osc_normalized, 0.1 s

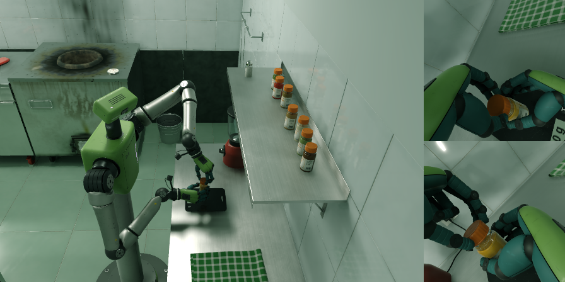R 473 40 1022, 57 81 -15, 82 -57 5, 33, tips 16 19 124, 22 66 125, 4 67 125, -13 68 121, -27 87 110. L 469 37 1069, 3 3 -100, -85 53 -1, 30, tips 17 -22 124, 23 -67 125, 5 -67 124, -10 -43 56, -22 -42 51. Camera 645 -1246 2262, -9 80 -59, 99 13 3

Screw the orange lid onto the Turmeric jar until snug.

[0.000, 0.000, 0.000, -0.004, -0.004, 0.041, 0.61, 0.000, 0.000, 0.000, 0.000, 0.000, 0.000, 0.000, 0.000, 0.000, 0.000, 0.000, 0.000, 0.000, 0.000, 0.000, -0.005, -0.002, -0.002, 0.001, 0.006, -0.210, 0.67, 0.000, 0.000, 0.000, 0.000, 0.000, 0.000, 0.000, 0.000, 0.000, 0.000, 0.000, 0.000, 0.000, 0.000, 0.000]
